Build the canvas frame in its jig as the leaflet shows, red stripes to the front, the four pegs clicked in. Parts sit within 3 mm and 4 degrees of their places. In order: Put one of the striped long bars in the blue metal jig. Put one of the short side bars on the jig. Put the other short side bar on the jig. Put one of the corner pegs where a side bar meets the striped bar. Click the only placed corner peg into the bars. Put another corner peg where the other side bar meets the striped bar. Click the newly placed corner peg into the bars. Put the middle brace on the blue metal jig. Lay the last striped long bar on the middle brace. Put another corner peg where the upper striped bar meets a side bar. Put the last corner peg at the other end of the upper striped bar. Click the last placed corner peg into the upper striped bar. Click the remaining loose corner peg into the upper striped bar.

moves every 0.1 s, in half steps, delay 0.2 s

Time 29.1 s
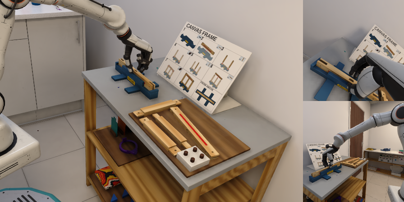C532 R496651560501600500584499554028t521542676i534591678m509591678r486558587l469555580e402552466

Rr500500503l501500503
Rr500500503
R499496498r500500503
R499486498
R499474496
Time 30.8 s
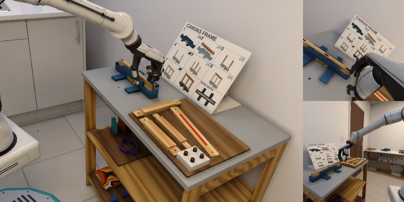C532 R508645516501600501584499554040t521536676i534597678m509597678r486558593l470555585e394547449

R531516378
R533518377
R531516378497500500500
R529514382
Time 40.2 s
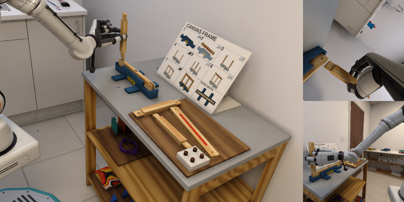C532 R474622586582499558442501582027t521542677i534590678m508590677r485561579l468560572e392548460

R499508498
R500510497
R500510497
R500510497
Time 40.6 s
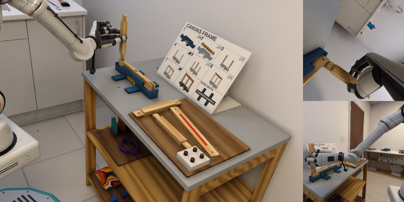C532 R473624586581499558442501581027t521542677i534590678m508590677r485561579l468560572e393549461

R499508498
R500508497
R501510494
R501510494
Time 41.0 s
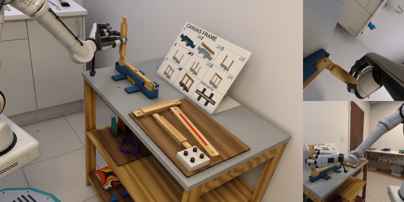C532 R473626586581499558442501581027t521542676i534590678m508590677r485561579l468560572e394549462

R500508497
R500510497
R500510497
R500510497
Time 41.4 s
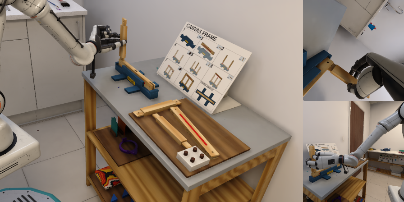C532 R474629585581499558442501581027t521542677i534590678m508590677r485561579l468560572e395550463

R499508498
R499508498
R500508500
R500506500
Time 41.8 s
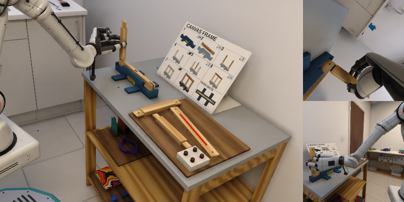C532 R474631585581499558442501581027t521542677i534590678m508590677r485561579l468560572e396550465

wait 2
Rt502525492i498488496m500488495
Rt500504499i500498499m500498499
Rt500499500i500501500m500501500
R500500497t500499500i500501500m500501500
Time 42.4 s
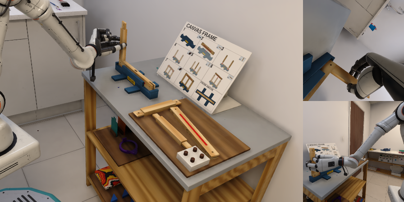C532 R474632585581499558442501581029t521541677i534591678m509591677r485561579l468560572e397551466

Rt500499500i500502500m500502500
Rt500498500i500502500m500502500
Rt501494500i500506500m500507500r500499502l501498503
Rt501495500m500506500r500499505l500498505
Rt501498500m500503500r501496507l501497508
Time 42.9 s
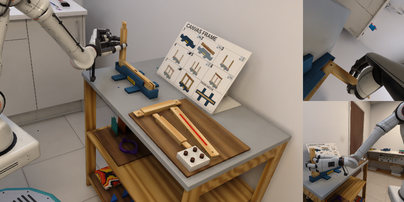C532 R474632585581499558442501581034t520538677i534593678m509593677r485561579l468560572e397551466

Ri500501500r500498508l501499504
Rr500500506l501500502
Rr500500506l501500502
Rr500500503l500500502
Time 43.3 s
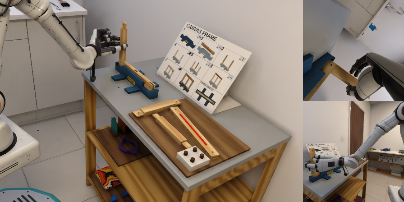C532 R474632585581499558442501581043t521534677i534598678m509598677r486557588l469557579e397551466

Rr500500503l500500502
R499498498r500500502l500500502
hold
Rl501500502
R499498498l501499501
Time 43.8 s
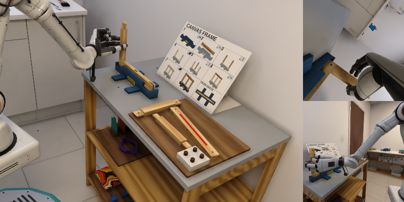C532 R474632585581499558442501581042t521534677i534598678m509598677r486557594l469557583e397551466

Rl501499501
R498498497l501499501
hold
R499498498l500500501
hold
R495498494
R488498489
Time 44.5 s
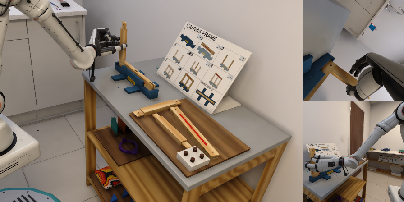C532 R473632585581499558442501581042t521534677i534598678m509598677r486557594l470556585e397551466

R480498485
R472498481
R479500476497498502500
R492498471495498507500t500499500i500501500m500501501
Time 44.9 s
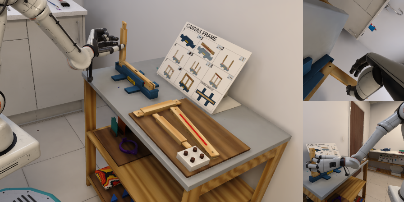C532 R469632583581499558442501581042t521534677i534598678m509598677r486557594l470556585e394550463

R509500463491498515500
R520502454489498521500m500501500
R535504441484498525500
R546504433481500528500
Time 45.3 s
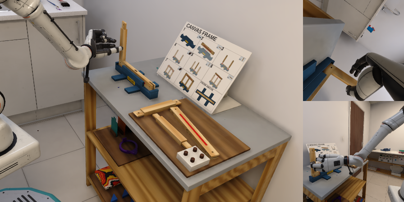C532 R469633576580508559440500580044t521534677i534599678m509599678r486557594l470556585e392548458

R554502429480502529500
R555502428480502529500
R558502431480504529500
R559502433480504529500
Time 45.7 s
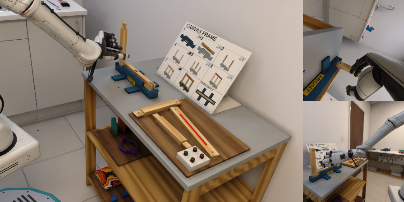C532 R479636562576531558440499580044t521534677i534599678m509599678r486557594l470556585e388546450

R559502433480502529500
R559504430480502529500
R562508430476502531500
R565508428476502534500
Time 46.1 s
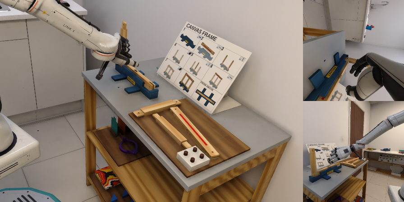C532 R493638545565557550440498580044t521534677i534599678m509599678r486557594l470556585e392546448

R568510425473502537500
R567514424471502538500
R568518425469502542500
R570520424469502545500
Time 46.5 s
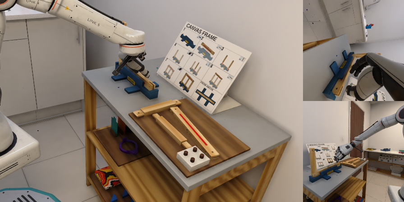C532 R506642528546581536441498580044t521534677i534599678m509599678r486557594l470556585e407551451

R562520433471502541500
R555520441473502537500
R547522447473502534500
R540524451475502530500
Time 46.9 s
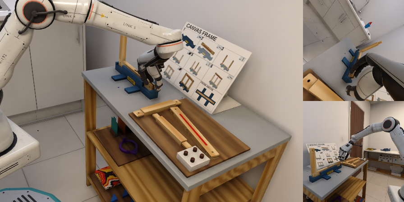C532 R518647512518597517442497581044t521534677i534599678m509599678r486557594l470556585e431564454

R530522461479502522500
R520514474486500514500
R510508484489500509500
R502504493
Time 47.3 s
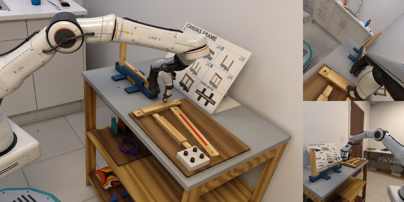C532 R525651502501600502443499582044t521534677i534599678m509599678r486557594l470556585e446579455

hold
hold
hold
hold
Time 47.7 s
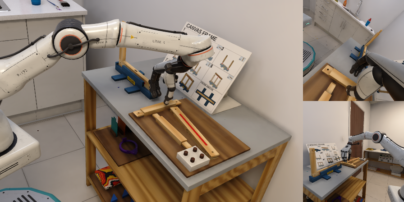C532 R525652501499600499443500582044t521534677i534599678m509599678r486557594l470556585e448582456

hold
hold
R497498502
hold
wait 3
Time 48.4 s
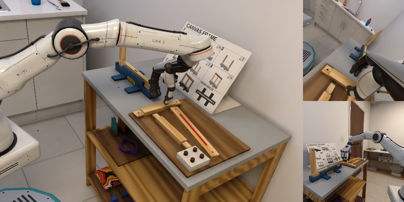C532 R525652502499600499443500582044t521534677i534599678m509599678r486557594l470556585e447581456

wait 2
R498514497
R498530497
R499536498
R497532500
R497524500
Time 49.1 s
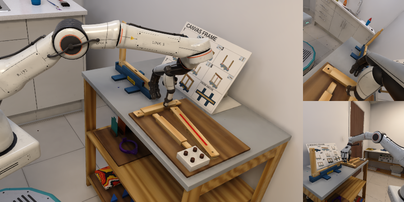C532 R525656502499600499443500582044t521534677i534599678m509599678r486557594l470556585e448582456

R497516500
hold
R499500498
hold
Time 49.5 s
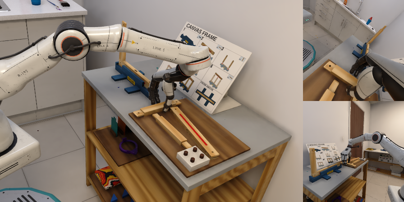C532 R525662502499600499443500582044t521534677i534599678m509599678r486557594l470556585e448583456

Rt500504500i500497500m500498500
Rt500509500i500492500m500492500
Rt500502500i500499500m501500500
Rt501511498i499495499m500495499r500500498l501500498
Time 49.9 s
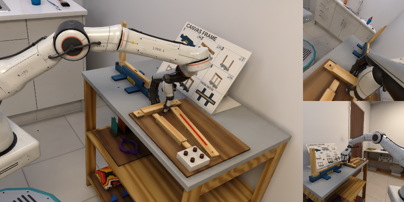C532 R525662501499600499443500582041t521536677i534598678m509598678r486557594l470556585e448583456

Rt502524493i498488497m500489496r500500496l501500496
Rt504538486i497480494m499481493r500500496
Rt504537486i498480494m499481493r500500496l501501496
Rr500500496l501501496
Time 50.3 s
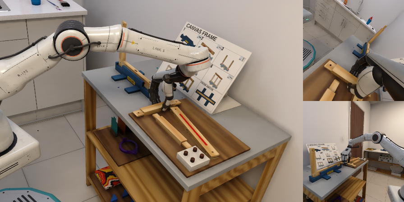C532 R525662501499600499443500582029t522543676i533593678m509593677r486557591l470556582e448583456

Rr500500496
Ri497481494r500501496l500501497
Rr500501496l500501497
R497496500
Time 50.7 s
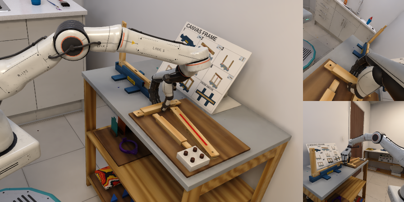C532 R525662501499600499443500582028t522544676i534593678m509593677r486557586l470557577e448583456

R497490500r499501496l500501497
R497482500
R497472500
R496466501t503536486r500502498l500501499
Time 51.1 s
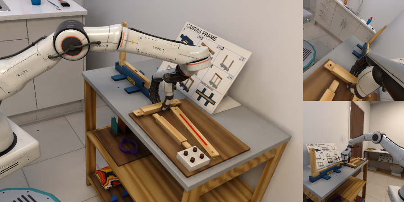C532 R525661502499600499443500582028t522544676i533593678m509593677r486558581l469559574e448582456

R494466505505500496500
R492466512511500488500
R485460517517500479500r499502499
R479452525522500473500
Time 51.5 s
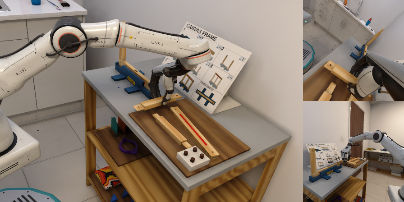C532 R525654503503600503443499582028t522544676i533593678m509593677r486560580l469560573e445578455

R474448531527500466500
R469444535531500458500
R466442537532500454500
R464440539533500451500
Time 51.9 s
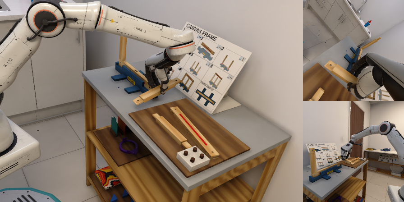C532 R521643511528593522443498582028t522544676i533593678m509593677r485561579l469560572e426560451

R466444537533498451500
R467448536532498454500
R470454534532500457500
R475460530531500458500
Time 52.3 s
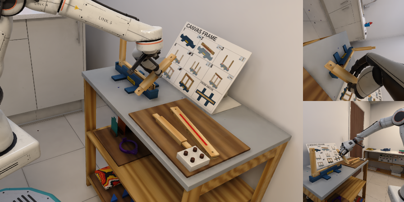C532 R516630520558569543442498581028t522544676i533593678m509593677r485561579l469560572e404549447

R480470526529498459500
R481478525529496459500
R488488520529498459500
R494496515527500460500
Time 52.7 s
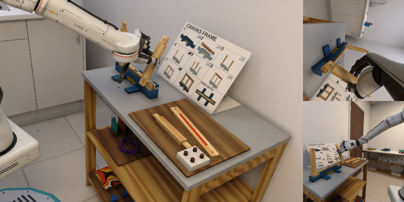C532 R512621527575537555441498581028t522544676i533593678m509593677r485561579l469560572e394547445

R499504506524500466500
R503508500520502471500
R503510498512502480500
R502510499506500488500
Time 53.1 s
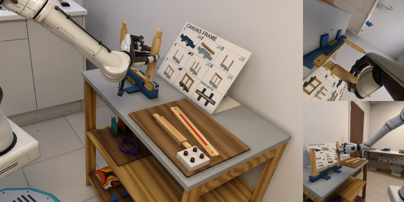C532 R512620529582507558442498582028t522544676i533593678m509593677r485561579l469560572e399548446

R502506499503500495500
hold
hold
R497498500
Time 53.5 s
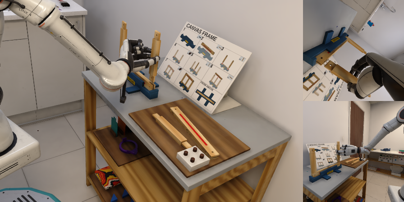C532 R513621529582500557443499582028t522544676i533593678m509593677r485561579l469560572e402549447

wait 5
R499500498
R500504500
R500506500500498497500
R500506500
R499506498
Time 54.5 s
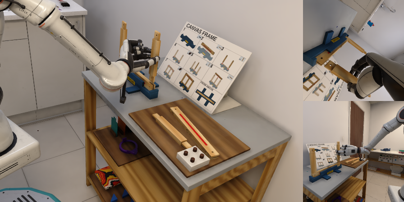C532 R513622529582501557443499582028t522544676i533593678m509593677r485561579l469560572e402549447

R499508498
R499510498
R499510498
R499510498
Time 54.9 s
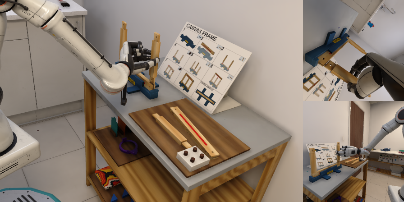C532 R513624529581500558442500581028t522544676i533593678m509593677r485561579l469560572e404550447

R500510500
R498508501
R497508502
R495508504
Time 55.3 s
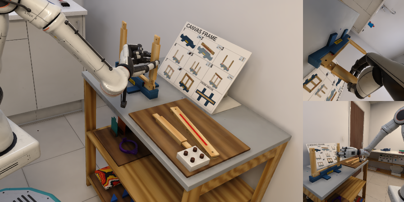C532 R513626529581500558442500581028t522544676i533593678m509593677r485561579l469560572e406550448

R497510502
R497510500
R499510498
R499510498
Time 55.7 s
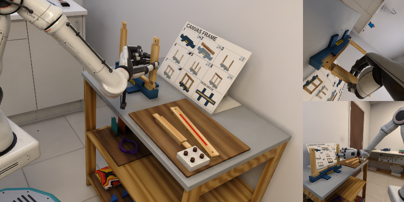C532 R512628530581500558442500581028t521544676i533593678m509593677r485561579l469560572e407550448

R499510498
R499508498
R499508498
R499506498
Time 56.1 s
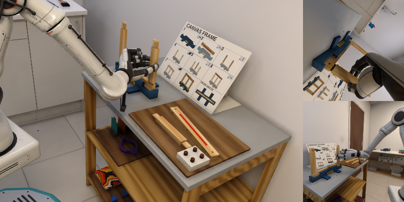C532 R512631529581499558442500581028t521544676i533593678m509593677r485561579l469560572e409551449

hold
R499500498
hold
hold
R500500500t502522493i499488497m500488496
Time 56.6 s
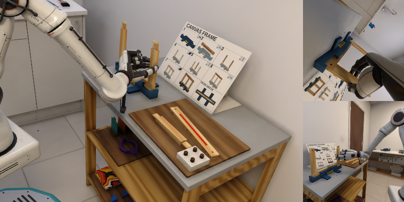C532 R512632529581499558442499581028t521544676i533593678m509593677r485561579l469560572e410552449

Rt500504499i500498499m500498499
Rt500499500i500501500m500501500
Rt500499500i500502500m500502500
Rt500499500i500502500m500502500
Rt500498500i500502500m500502500
Rt500494500i500504500m500504500r500498503l501498503
Rt500494500m500503500r500499505l500498504
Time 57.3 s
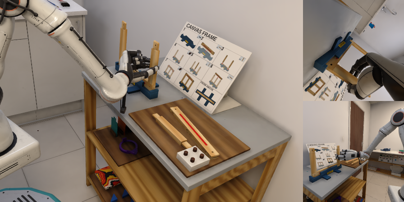C532 R513632529581500558442499581033t521541676i534595678m509596678r485561579l469560572e410552449

Ri500501500m500501500r501496506l501497508
Rr500498508l500499505
Rr500500506l500500504
Rr500501505l501500502
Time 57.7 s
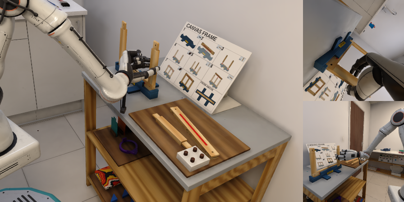C532 R513632529581500558442500581042t521535676i534599678m509599678r486559584l469557577e410552449

Rr500500503l501500502
Rr500500503l501500502
Rr500499502l500500502
Rl500499502
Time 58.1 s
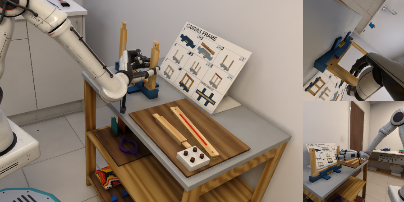C532 R513632529581500558442500581042t521535676i534598678m509598678r486558593l469557583e410552449

hold
Rl501499501
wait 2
R492498493
R486500488
R478500485
R472498481
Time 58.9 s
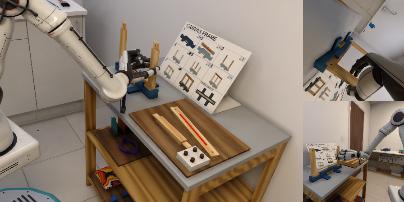C532 R512632529581500558442500581042t521535676i534598678m509598678r486557594l470555585e410551448

R467494478
R467490478
R468486479
R474484483
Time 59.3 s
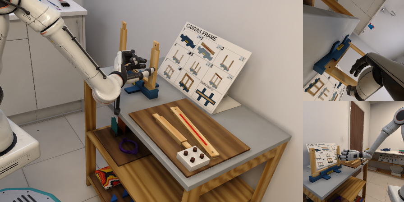C532 R505632524581500558442499581042t521535676i534598678m509598678r486557594l470555585e403549446

R484490490
R495496497
hold
hold
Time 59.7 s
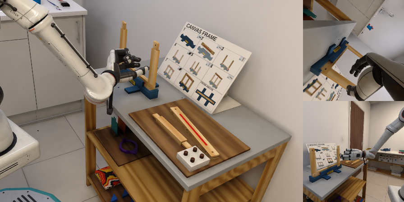C532 R501629521581499558442500581042t521535676i534598678m509598678r486557594l470555585e399548445

Rt501500501
Rt500494502i499508502m499495497
Rt500480503i496524504m498477481
Rt501466502i495537502m499468457
Rt501462499i493538497m501472443
Rt501469496i492526495m502489456
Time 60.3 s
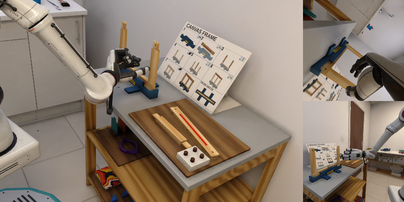C532 R501629521581500558442500581055t521522679i531615682m507582665r486557594l470555585e399548445

Ri493512496m501499475
Rm500499488
Rm500499494
hold
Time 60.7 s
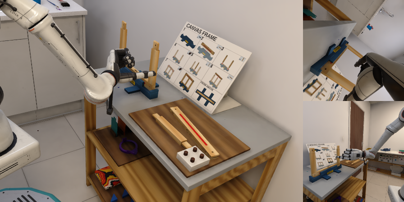C532 R501629521581500558442499581097t522486676i523647677m509563612r486557594l470555585e399548445

R500498497t499507501i500497501m500500499
R504502489500504503500t499513502i500492502
R510504477499506506500t500516501i500488502
R515506468499508506500t500512500i500489500
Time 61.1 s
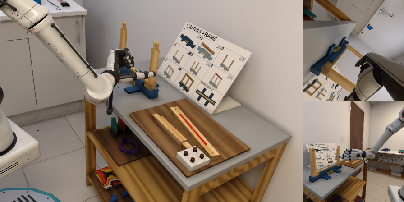C532 R501629521581500558442500581097t522486676i521647677m509562606r486557594l470555585e399548445

R517508461499512508500t500510499i500490499
R519510457500514510500t500511500i500490500
R521510455499514508500t500514500i500488500
R524510453497514510500t500513500i500487500
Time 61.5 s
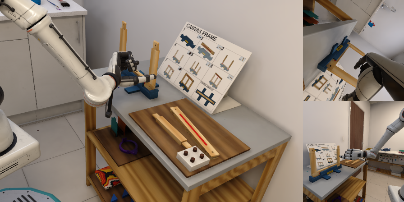C532 R505631513585505552448497586070t522505676i521630678m509562606r486557594l470555585e398548443

R522508454499514511500t500510497i500489500
R521508453500514510500t500508493i500488491
R521510453500514510500t500509486i500488485
R522510454497514510500t501507485i502488480
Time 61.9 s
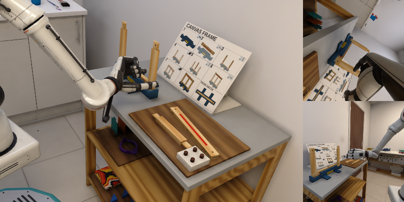C532 R511634502590512543457494590046t522521675i521615678m509562606r486557594l470555585e397547442

R522510454497514510500t500502492i502490487
R522510454500514510500t501505492i502490494
R524510453500516510500t502510494i501491499
R522510454499514511500t502512495i501495500
